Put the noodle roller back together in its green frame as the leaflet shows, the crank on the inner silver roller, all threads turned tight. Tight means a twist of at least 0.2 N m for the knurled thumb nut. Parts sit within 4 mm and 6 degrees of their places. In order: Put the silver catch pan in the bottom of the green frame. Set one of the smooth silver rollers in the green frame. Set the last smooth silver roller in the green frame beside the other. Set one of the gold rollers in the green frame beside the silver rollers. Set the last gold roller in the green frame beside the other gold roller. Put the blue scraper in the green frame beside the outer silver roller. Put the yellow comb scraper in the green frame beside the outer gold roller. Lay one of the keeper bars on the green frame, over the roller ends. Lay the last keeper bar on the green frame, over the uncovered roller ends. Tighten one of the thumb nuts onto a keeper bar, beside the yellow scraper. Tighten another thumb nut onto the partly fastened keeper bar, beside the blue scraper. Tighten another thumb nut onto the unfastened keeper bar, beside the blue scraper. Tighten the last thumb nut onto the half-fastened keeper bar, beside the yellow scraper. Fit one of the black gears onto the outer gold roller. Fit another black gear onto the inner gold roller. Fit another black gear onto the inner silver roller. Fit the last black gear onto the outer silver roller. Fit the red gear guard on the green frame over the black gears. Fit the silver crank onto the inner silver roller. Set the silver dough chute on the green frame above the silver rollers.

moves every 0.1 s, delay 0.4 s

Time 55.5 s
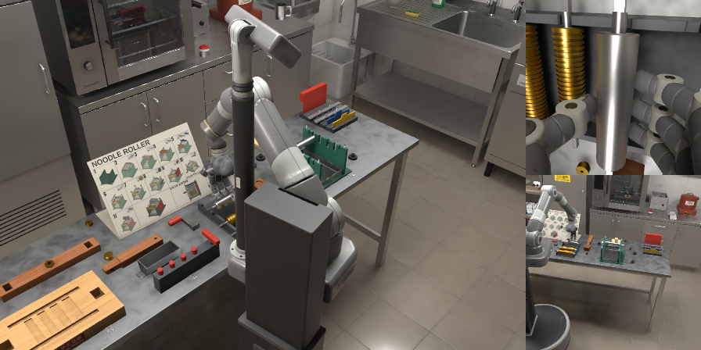C536 R472797624518597481433526570030t500473675i530526678m500526678r470526678e494666569

R525484519510527503500e512486492
R527483521510529504500e513486491
R527483522510530506500e515486493
R528482522509530507500
R529482522508530507500
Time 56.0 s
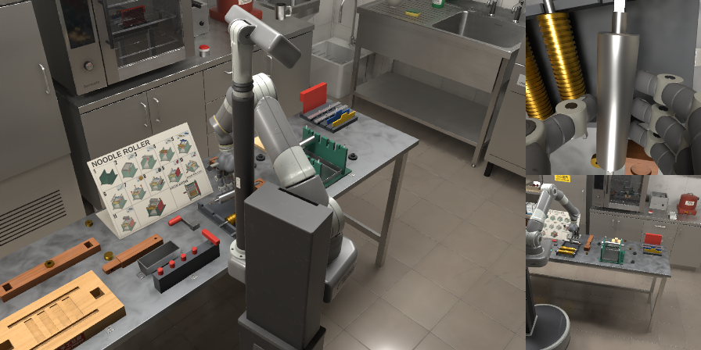C536 R478794629511598487451517586030t500473676i530526678m500526678r470526678e499662568

R529483522507531508500
R528483522506531509500
R528483522506530510500
R528483522505530511500
R528483521504530512500
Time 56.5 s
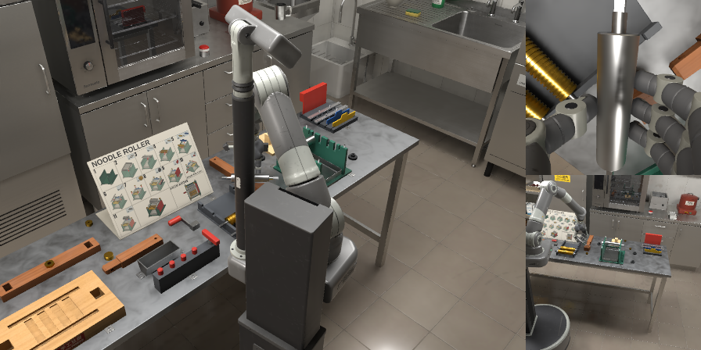C536 R493786641497600501505499600030t500473676i530526678m500526678r470526678e507654564

R528483522503529512500
R529484522502529513500
R528484522501529515500
R529484522501528516500
R528483521500527516500
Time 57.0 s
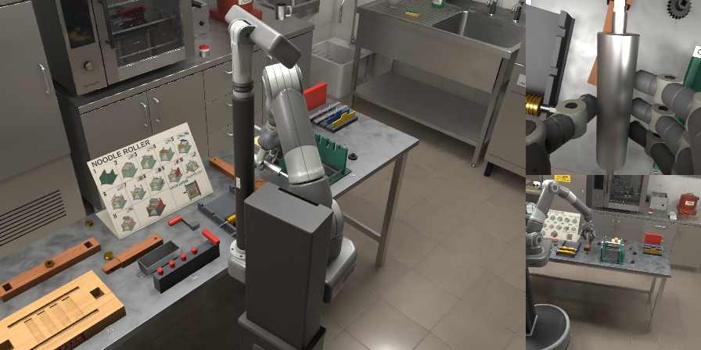C536 R508778654482597517561497579030t500473676i530526678m500526678r470526678e517650564

R528483521499527517500e514503508
R528484522498527518500
R528486522497526519500
R528488522497525520500
R528493521496525521500
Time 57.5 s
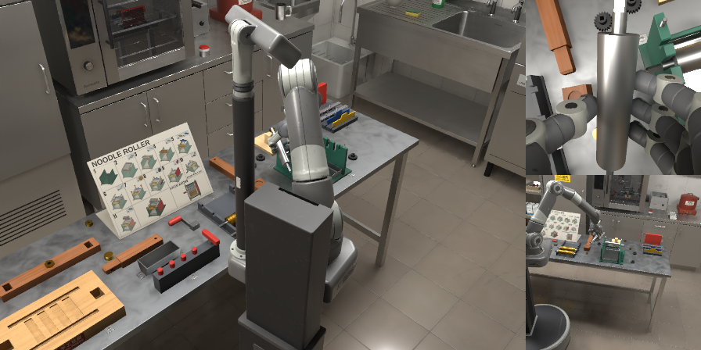C536 R523770667469590531591519536030t500473675i530526678m500526678r470526678e527650567

R528499521495524521500
R528507522495523521500
R526513520495521521500
R522518516495517519500
R517519512497513514500
